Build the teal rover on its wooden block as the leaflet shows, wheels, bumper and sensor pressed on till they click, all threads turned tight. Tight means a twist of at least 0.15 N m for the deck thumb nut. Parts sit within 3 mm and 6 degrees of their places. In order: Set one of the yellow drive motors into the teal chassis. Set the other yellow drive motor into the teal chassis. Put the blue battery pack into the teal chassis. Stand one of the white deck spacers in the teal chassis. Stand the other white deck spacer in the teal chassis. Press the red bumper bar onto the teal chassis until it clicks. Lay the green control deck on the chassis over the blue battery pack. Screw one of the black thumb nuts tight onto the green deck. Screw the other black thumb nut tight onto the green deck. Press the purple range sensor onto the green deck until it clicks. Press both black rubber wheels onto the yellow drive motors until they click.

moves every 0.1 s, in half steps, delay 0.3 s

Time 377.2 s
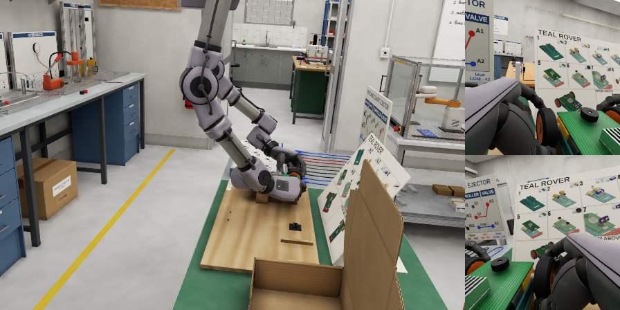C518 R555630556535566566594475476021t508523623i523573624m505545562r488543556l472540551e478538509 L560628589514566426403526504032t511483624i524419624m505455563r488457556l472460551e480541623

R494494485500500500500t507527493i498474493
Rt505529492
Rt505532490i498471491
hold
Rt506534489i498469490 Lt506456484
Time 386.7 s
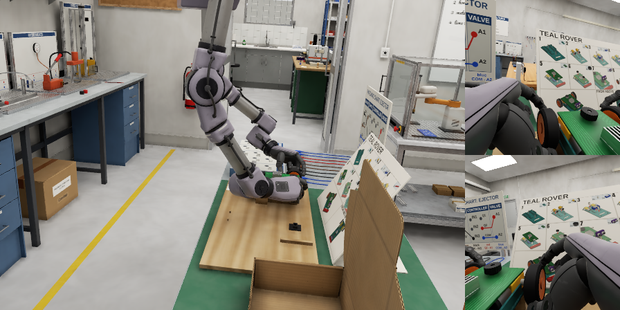C518 R555628553542561567590460480032t512516624i524580625m505544564r488542557l473539552e482539507 L559628591515566426404526504035t511486624i524417625m505455563r488457556l472460551e479541624

Lt502508500i501494501m500501505r500502505l500501504
Lt503507501i500496501m500501506r500501505l501502505
Lt503502501i500500501m500500506r500501505l501502506
R500500500500502500500 L501498502m500500506r500501505l500501504
R498500501500506500500 L501498504i500503500m500501505r500501505l500500503
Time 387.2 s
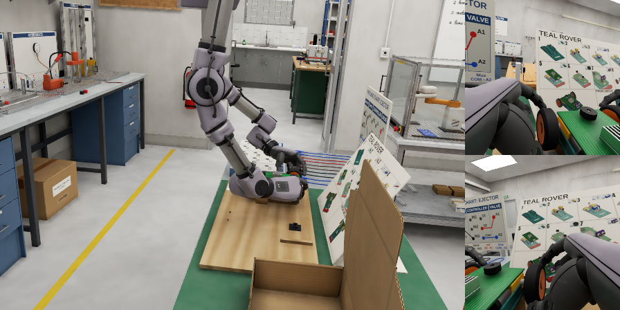C518 R555628553542561567590460480032t513516624i524580625m505545563r488543556l472540551e482539507 L559628591514566426404526505045t513493624i524411625m505456567r488459560l473461554e480541624

R497498502500508500500t510545484i496450479l500501500 L499500506i500503500
R497498502500508500500 L500500503i500503500l500500501
R497498502500506500500 Lm500500501
R498500501
Li500501500
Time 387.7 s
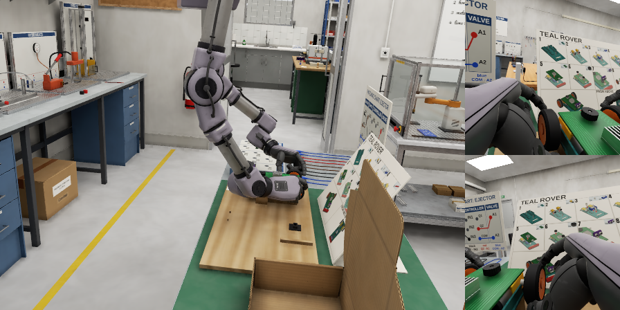C518 R555627553545561565589460476032t514516624i524580625m505545563r488543556l472540551e481539508 L559627592514566426404526505041t514492624i524415626m505457574r489460566l473462559e479541624

hold
Lt501498500i500503500
Lt501495500i500506500
Lt500491500i499509500
Lt500489500i500499500
Lt500494500i499508499
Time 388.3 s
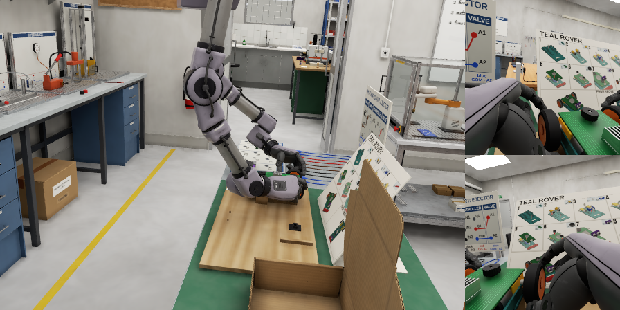C518 R555627553546561564588460475032t514515624i524580625m505545563r488543556l472541551e481539508 L559627592514566426404526505039t515491624i524417626m505456574r489460566l473462559e479541624

Lt502477496i498527494m500500497r500500498l500500498
Lt504462489i496544485r500500497
Lt505456485i496547481m500500497r500500497l500500497
Lt506454483i496548480m500500497r500500497
Lm500500497r500500497l500500498
